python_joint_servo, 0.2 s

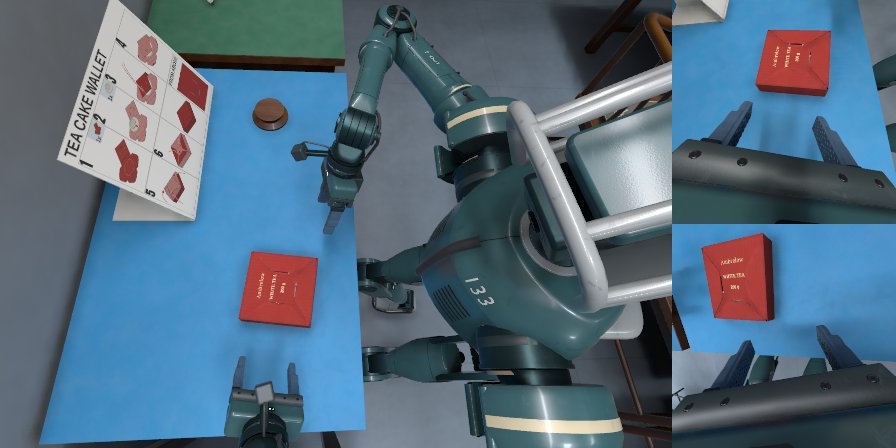R joints 81 66 -76 143 -94 74 72, 322 -148 127, 20 34 -92, 13 -94 -32, 81. L joints 77 68 -82 116 -67 54 -65, 423 159 117, 11 -69 -72, -96 11 -26, 80. Torso joints 324. Base. Camera 346 161 798, -6 -39 -92, -100 -1 7
right.servo_j([1.420, 1.150, -1.321, 2.497, -1.643, 1.300, 1.252])
right.gripper.move(0.081)
left.servo_j([1.351, 1.188, -1.423, 2.020, -1.172, 0.935, -1.126])
left.gripper.move(0.080)
torso.move(0.324)
base.move(0.000, 0.000, 0.000)

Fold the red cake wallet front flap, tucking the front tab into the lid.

right.servo_j([1.421, 1.236, -1.296, 2.492, -1.558, 1.287, 1.127])
right.gripper.move(0.110)
left.servo_j([1.346, 1.187, -1.426, 2.017, -1.172, 0.932, -1.132])
left.gripper.move(0.110)
torso.move(0.326)
